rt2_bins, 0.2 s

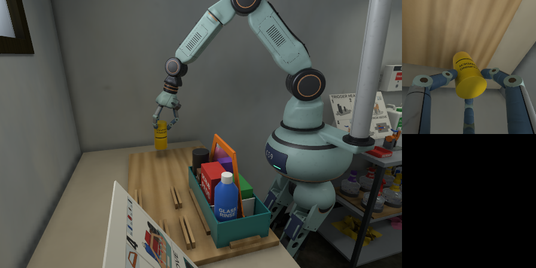R 518 -219 168, 30 -6 -95, 93 -19 31, 51, tips 0 -33 146, 29 17 146, -29 17 146. Base. Camera 616 726 455, -27 -90 -33, -96 29 0

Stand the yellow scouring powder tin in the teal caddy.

0 109 153 148 128 128 127 190 128 128 128 128 128 128 128 128 128 128 128 128
